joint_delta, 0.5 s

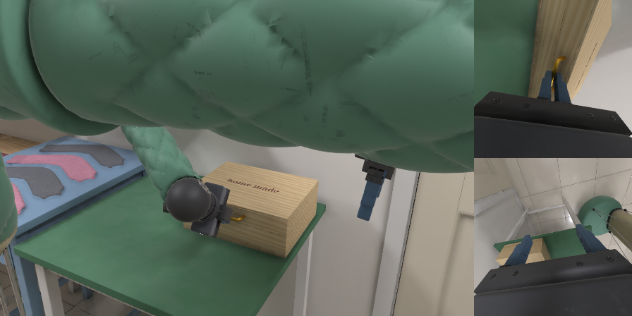R joints 95 89 -106 122 -90 76 -59, 557 -523 1007, 0 13 -99, -100 -1 0, 86. L joints 81 1 -122 108 -155 95 37, 622 -189 850, 80 6 -60, 60 1 80, 8. Torso joints 769. Base. Camera -117 -612 1337, 82 44 -37, 47 -88 1

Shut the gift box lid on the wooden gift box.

R500500500499500500500500 L500500501500504499498510 B500500500
